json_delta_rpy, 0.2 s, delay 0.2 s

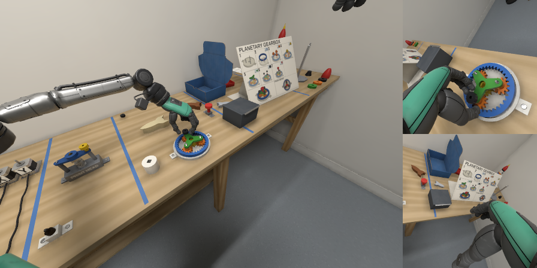R 520 -141 387, 0 1 -100, 99 16 0, 96, tips 15 -12 123, 21 106 124, 4 106 125, -13 107 122, -28 104 102. L 570 208 55, -1 2 -100, -30 95 2, 32, tips 15 -24 124, 24 -71 125, 7 -70 125, -10 -42 61, -22 -40 54. Base. Camera 205 24 384, 72 23 -66, 25 -97 -7

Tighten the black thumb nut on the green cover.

{"left": {"position": {"x": -0.4, "y": -0.4, "z": -0.2}, "rotation": {"roll": -0.2, "pitch": -0.4, "yaw": 18.3}, "middle": {"middle_x": 0.0, "middle_y": 1.4, "middle_z": 0.5}, "ring": {"ring_x": 0.1, "ring_y": 0.0, "ring_z": 1.3}, "little": {"little_x": -0.9, "little_y": 0.1, "little_z": 1.2}}}
